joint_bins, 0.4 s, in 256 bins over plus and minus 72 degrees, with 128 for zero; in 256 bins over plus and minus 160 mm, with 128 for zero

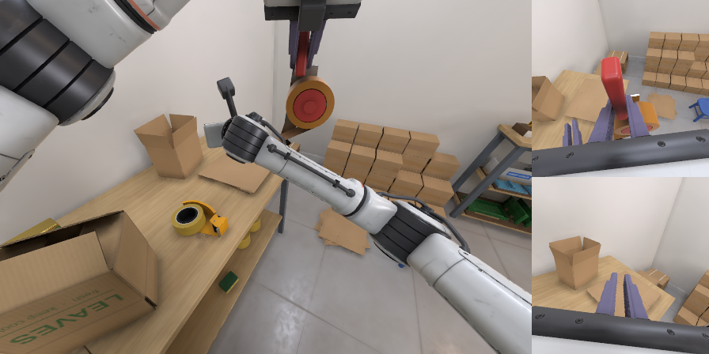R joints 70 -3 -62 87 7 -72 -126, 645 141 373, 89 33 -31, 35 -94 0, 14. L joints 114 -1 -69 66 59 -96 59, 613 -38 541, 75 -3 -66, -3 -100 2, 22. Torso joints 368. Base. Camera 156 6 588, 78 5 -63, 7 -100 0

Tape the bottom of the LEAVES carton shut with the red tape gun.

128 128 128 128 128 128 128 27 128 128 128 127 128 128 128 0 128 33 121 143
